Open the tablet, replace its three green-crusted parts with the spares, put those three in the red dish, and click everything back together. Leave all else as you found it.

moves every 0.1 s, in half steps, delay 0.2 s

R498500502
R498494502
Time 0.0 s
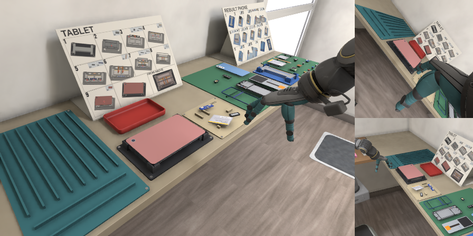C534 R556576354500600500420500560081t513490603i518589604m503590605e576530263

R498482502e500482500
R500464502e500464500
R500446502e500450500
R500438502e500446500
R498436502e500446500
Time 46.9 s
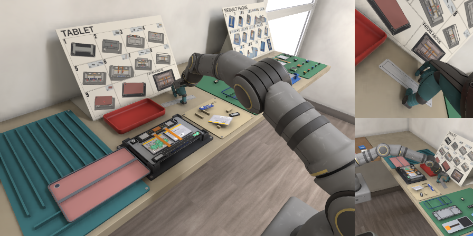C534 R506613446500600500454500589024t513514590i513565591m506537561e544548351

Ri501494499
R500500500t501505499i501495499m500500497
R500492500t500505500i500496500m500500497
R500484500t500505500i500496500
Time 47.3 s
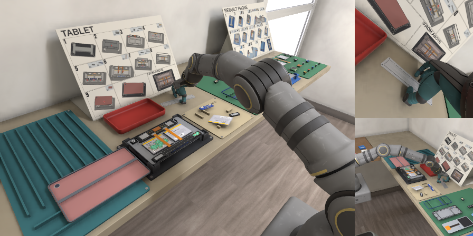C534 R506613446500600500454500589017t514519589i514559590m506537560e544548352

R500476500t499495501i499505502m500500504
R500478500t500494501
R500484500t500494501
hold
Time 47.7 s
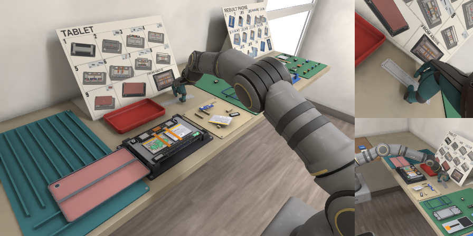C534 R506610446500600500454500589018t513518590i514561591m506536561e544547351

hold
hold
hold
R500486490500498500500t501505500i501495500
R501472476500496500500
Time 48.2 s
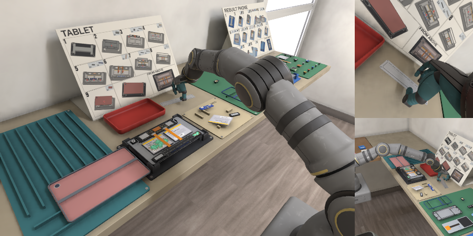C534 R506609446500600500454500589022t514516590i513563592m506537563e544547351

R500464452500492500500i501495500e496438460
R501466430500490500500i500497500
R501472406500490500500t500501500
R501476388498490500500t499498500
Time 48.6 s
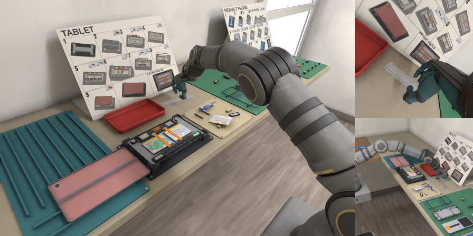C534 R506605440500600500450500587014t514521591i514558592m506537563e544538346

R500482376498488500500t500503499i501494498m500500498
R502486370498486500500t500500499i500498500m499500500
R502490370498486498500t501506498i501495498m500500498
R502494368498486498500t500500501i499503501m500500501
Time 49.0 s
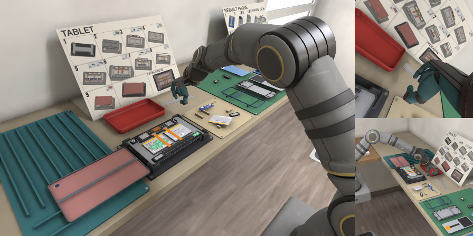C534 R506602423499600500446499584011t514521590i515554591m506537562e546526336

R500496368498486498500
R500500370498488500500
R500502374498488500500t500499500
R502504378498488500500i500501500
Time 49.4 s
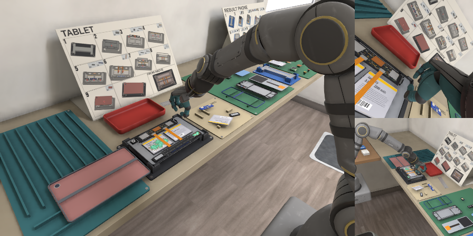C534 R506600398500600501439499579011t514523591i514556592m505537562e555513320

R501506390498488500500
R501508406498488500500
R502510426498490500500
R501510446498492498500
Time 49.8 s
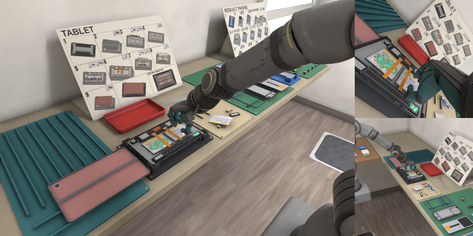C534 R506601381499600500434499575012t514522590i514557592m505537562e561509312

R500508468500494498500
hold
R500502494
hold
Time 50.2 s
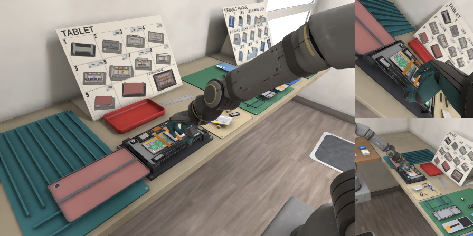C534 R506603372500600500431500572012t514522590i514557592m505537562e565507308

hold
hold
R498508502498500502500
R498518502
R500520502
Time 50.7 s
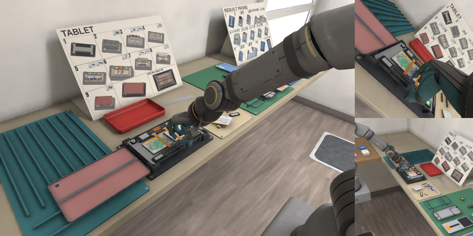C534 R506603372500600500431500572012t514522590i514557592m505537562e566507308

R500516502
R500510502
hold
hold
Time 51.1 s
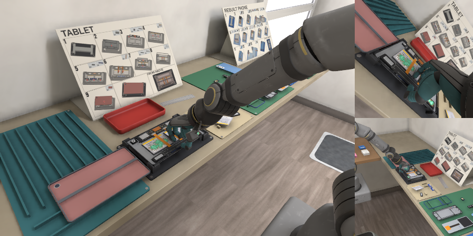C534 R506606372500600500431500572012t514522590i514557592m505537562e564508310

hold
hold
Rt500505500i500495500
hold
Ri500495500
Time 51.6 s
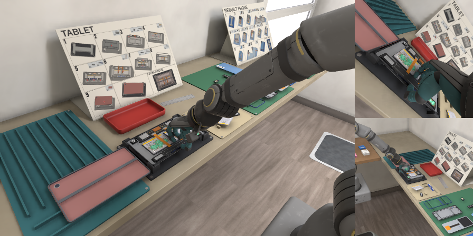C534 R506606372499600500431500572012t514522590i514557592m505537562e564508310

Rt500498500i501495500
Rt500501498i500497498m500500499
Rm500500498
Rt501504499i501496498
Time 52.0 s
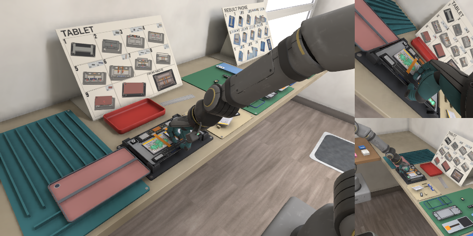C534 R506606372499600500431500572007t514525591i515552592m505537562e564508310

Rm500500498
Rm500500498
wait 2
R500498500
hold
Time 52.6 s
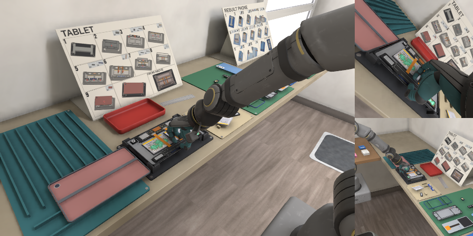C534 R506606372499600500431500572007t515525590i515552591m505537559e564508310

hold
R500496500
R500494500
R500492500
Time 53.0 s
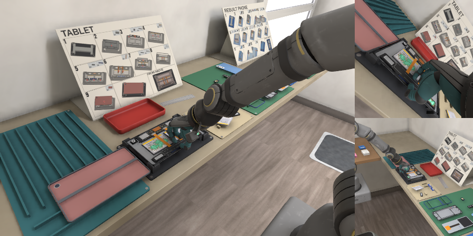C534 R506606372499600499431500572006t515525590i515552592m505537559e564508310

R502488500
R502488500
R500486502
R500486502
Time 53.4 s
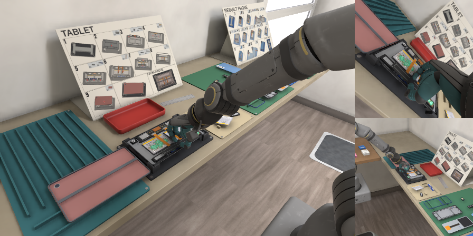C534 R506605372499600500430500572006t515525591i515551591m505537559e565507309

R500482502
R502484502
hold
hold
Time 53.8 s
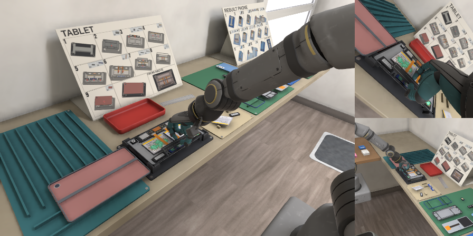C534 R506602372499600500431500572006t515525591i515551591m505537559e566507308

hold
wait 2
R501494518500504500500
R502490540500506500500t500504498
R503490566500510500500m500500499
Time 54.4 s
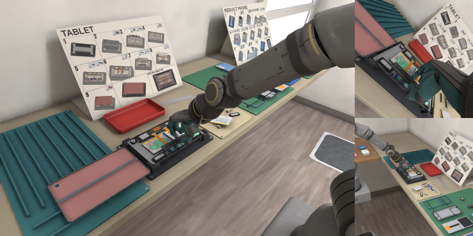C534 R506601372499600500431500572006t515525591i515551591m505537559e567507308

R504492586500510500500
R507494606500512500500i500496499
R508496621500514500500m500500499e443528553
R510500631500514500500
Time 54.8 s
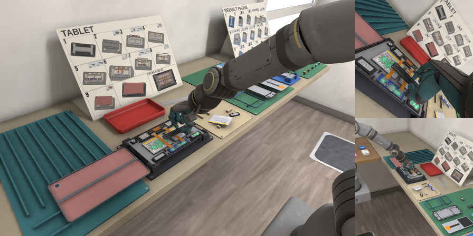C534 R507600385500600499435500576006t515526590i515551591m505537558e561509313

R510502635502516500500i501496498m500500499
R509506637502516500500
R509512637502516500500m500500499
R510518633502516500500
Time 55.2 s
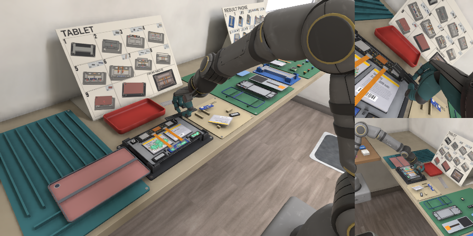C534 R508600407500600499442501582006t515526590i515551592m506537557e551516324

R510524627502514500500
R507532610502514500500
R506540592502514500500
R505542564502512500500
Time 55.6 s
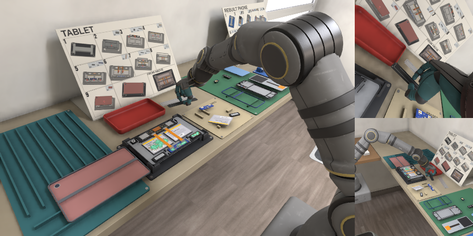C534 R510604428500600499449501586005t515526590i515551592m506537556e545528337

R502542540502510502500
R501536520502508502500
R500528508
R500518504
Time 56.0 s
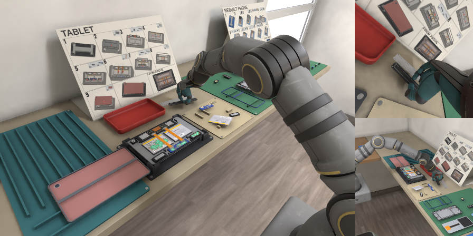C534 R511610437500600499454501589005t515526590i515550592m506537556e544535343

R502512502
hold
R502504500
hold
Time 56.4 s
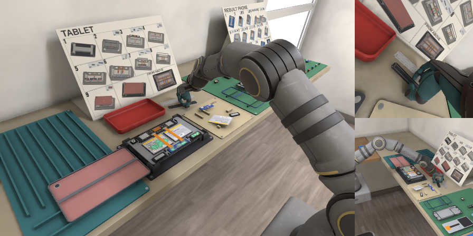C534 R510613437499600500456500590005t515526590i515550591m506537556e543537345

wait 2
Rt500502499i500499499m500500501
Rt500498500i499505500m500500504
R500502500t500495501i499508501m500500505
Rt500494501i499509501m500500505
